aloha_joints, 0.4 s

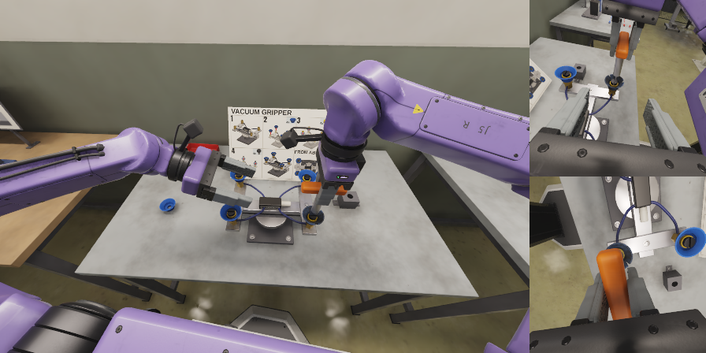R joints 119 36 93 111 76 123 -60, 383 -77 283, 0 0 -100, 100 9 0, 28. L joints 169 74 25 136 -5 -45 131, 365 89 301, 9 -91 -40, -99 -10 0, 74. Torso joints 685. Base. Head 9 48. Camera 128 13 600, 67 11 -74, 16 -99 0
[2.953, 1.291, 0.442, 2.381, -0.079, -0.784, 2.290, 0.79, 2.075, 0.626, 1.616, 1.938, 1.330, 2.151, -1.042, 0.30, 0.685, 0.000, 0.000, 0.000, 0.157, 0.832]

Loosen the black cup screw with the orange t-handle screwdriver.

[2.954, 1.292, 0.441, 2.381, -0.079, -0.784, 2.291, 0.79, 2.011, 0.616, 1.691, 1.931, 1.248, 2.234, -0.095, 0.00, 0.685, 0.000, 0.000, 0.000, 0.157, 0.832]
